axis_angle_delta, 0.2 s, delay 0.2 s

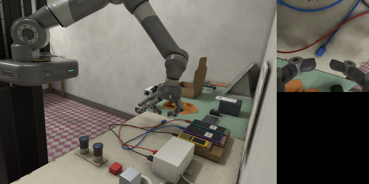R 565 283 804, -14 21 -97, -96 -29 8, 25, tips 0 -25 158, 30 125 156, 0 23 161, -30 124 157. Camera 751 -535 1146, -36 89 -28, 92 39 7

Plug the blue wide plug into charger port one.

position: 0.0 0.0 -2.3; rotation: 0.22 -0.97 0.03 0.7; gripper: 2.6; thumb: 0.0 0.0 0.0; index: 0.0 0.0 0.0; middle: 0.0 0.0 0.0; ring: 0.0 0.0 0.0
